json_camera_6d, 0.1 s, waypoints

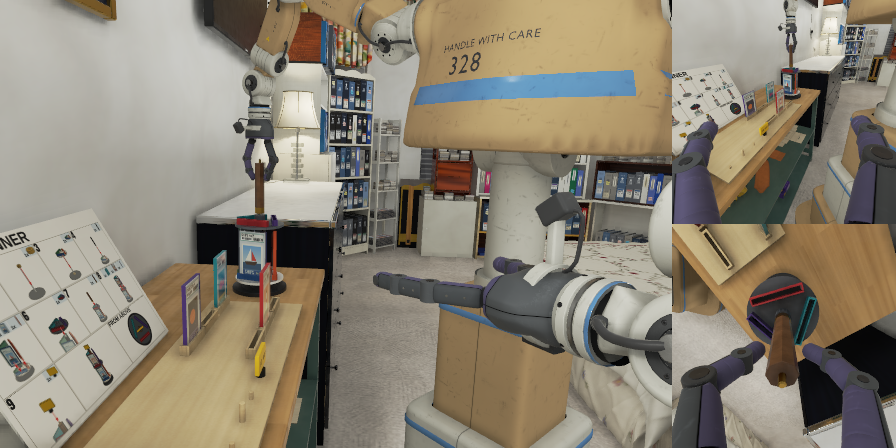R -205 -132 1261, -3 98 19, -79 -14 59, 36, tips 0 -26 146, 0 26 147. L 115 50 477, -42 -11 90, 91 -6 42, 126, tips 0 75 146, 0 -74 147. Base. Camera 1223, 3 -98 -18
{"right": {"position": [-0.205, -0.132, 1.261], "rotation": [-0.606, 0.137, -0.783, -0.795, -0.138, 0.591], "gripper": 0.036, "thumb": [0.000, -0.026, 0.146], "index": [0.000, 0.026, 0.147]}, "left": {"position": [0.115, 0.050, 0.477], "rotation": [-0.014, -0.992, -0.123, 0.906, -0.065, 0.418], "gripper": 0.126, "thumb": [0.000, 0.075, 0.146], "index": [0.000, -0.074, 0.147]}, "base": [0.000, 0.000, 0.000]}

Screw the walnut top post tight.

{"right": {"position": [-0.207, -0.132, 1.260], "rotation": [-0.246, 0.174, -0.954, -0.969, -0.067, 0.237], "gripper": 0.037, "thumb": [0.000, -0.026, 0.146], "index": [0.000, 0.026, 0.147]}, "left": {"position": [0.115, 0.050, 0.476], "rotation": [-0.012, -0.992, -0.124, 0.906, -0.064, 0.418], "gripper": 0.126, "thumb": [0.000, 0.075, 0.146], "index": [0.000, -0.074, 0.147]}, "base": [0.000, 0.000, -0.001]}
